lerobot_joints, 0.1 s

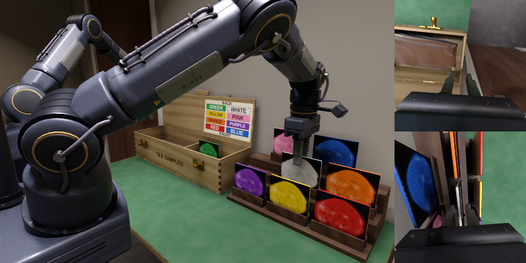R joints 27 50 28 65 -44 71 -82, 586 -348 161, 0 0 -100, -100 0 0, 24. L joints 3 42 -30 72 8 51 -28, 585 413 188, 21 0 -98, 0 100 0, 28. Torso joints 572. Base. Camera -38 -610 412, 66 71 -25, 73 -68 -3
{"right_j1.pos": 27.0, "right_j2.pos": 50.1, "right_j3.pos": 28.4, "right_j4.pos": 65.4, "right_j5.pos": -44.4, "right_j6.pos": 71.2, "right_j7.pos": -82.3, "right_grip.pos": 21, "left_j1.pos": 2.9, "left_j2.pos": 42.0, "left_j3.pos": -29.5, "left_j4.pos": 71.6, "left_j5.pos": 7.7, "left_j6.pos": 51.0, "left_j7.pos": -28.2, "left_grip.pos": 25, "t1.pos": 571.8, "forward.pos": 0.0, "left.pos": 0.0, "turn_left.pos": 0.0}

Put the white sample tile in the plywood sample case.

{"right_j1.pos": 27.0, "right_j2.pos": 50.1, "right_j3.pos": 28.4, "right_j4.pos": 65.4, "right_j5.pos": -44.4, "right_j6.pos": 71.2, "right_j7.pos": -82.3, "right_grip.pos": 16, "left_j1.pos": 2.9, "left_j2.pos": 42.0, "left_j3.pos": -29.5, "left_j4.pos": 71.6, "left_j5.pos": 7.7, "left_j6.pos": 51.0, "left_j7.pos": -28.2, "left_grip.pos": 25, "t1.pos": 571.8, "forward.pos": 0.1, "left.pos": 0.0, "turn_left.pos": 0.0}
